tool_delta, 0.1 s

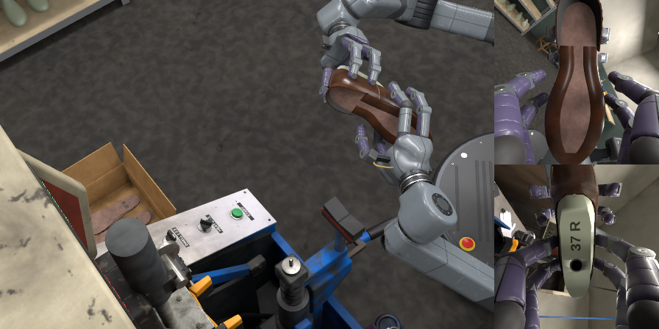R 135 1056 867, 4 -20 -98, 48 -86 19, 52, tips 22 -35 175, 22 36 176, -22 36 175, -22 -35 175. L 201 1084 822, -16 12 98, 48 -86 18, 103, tips 22 61 176, 22 -60 176, -22 -60 176, -22 60 176. Camera 2130, -7 83 55, 100 8 0

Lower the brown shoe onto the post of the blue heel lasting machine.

R500502500500500501485t500530489i500458483m500459483r500540484 L500500500500500500501t500500500i500500500m500500500r500500500
